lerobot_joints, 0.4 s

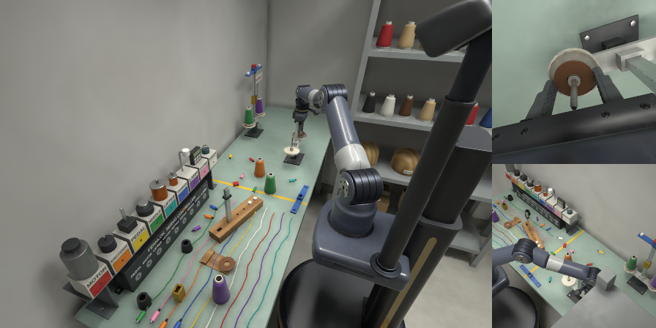R joints 59 63 38 0 79 -59, 390 -543 129, 0 0 -100, -1 100 0, 57. Torso joints 437. Base. Camera 125 785 830, 34 -75 -57, -92 -40 -2
{"j1.pos": 58.7, "j2.pos": 62.7, "j3.pos": 38.3, "j4.pos": -0.1, "j5.pos": 79.0, "j6.pos": -59.0, "grip.pos": 52, "t1.pos": 437.4, "forward.pos": 0.0, "left.pos": 0.0, "turn_left.pos": 0.0}

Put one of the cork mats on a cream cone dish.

{"j1.pos": 58.6, "j2.pos": 63.1, "j3.pos": 38.9, "j4.pos": -0.1, "j5.pos": 77.9, "j6.pos": -58.9, "grip.pos": 46, "t1.pos": 437.4, "forward.pos": 0.0, "left.pos": 0.0, "turn_left.pos": 0.0}
